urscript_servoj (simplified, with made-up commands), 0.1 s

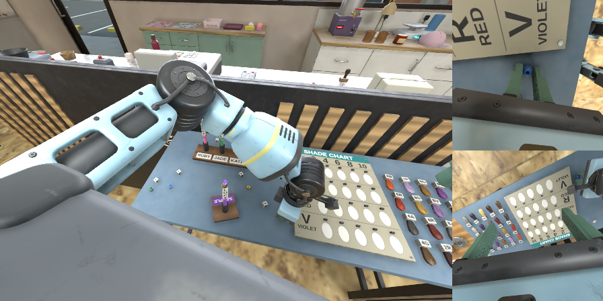R joints 130 58 -83 114 -69 108 -120, 399 -280 1180, 0 0 -100, 0 100 0, 110. L joints 115 -3 -121 89 -82 59 -10, 407 -57 864, 0 0 -100, -99 15 0, 18. Torso joints 469. Base. Head 22 47. Camera 146 30 1387, 63 26 -73, 38 -92 0
right: servoj([2.2633, 1.0038, -1.4546, 1.9841, -1.2074, 1.8763, -2.0920])
right: rq_move(0)
left: servoj([1.9999, -0.0586, -2.1160, 1.5542, -1.4295, 1.0258, -0.1831])
left: rq_move(213)
set_torso([0.469])
set_base([0.000, 0.000, 0.0000])
set_head([0.3917, 0.8247])

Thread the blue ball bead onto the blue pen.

left: servoj([2.0018, -0.0580, -2.1153, 1.5561, -1.4307, 1.0249, -0.1823])
left: rq_move(228)
set_base([0.000, 0.000, -0.0001])
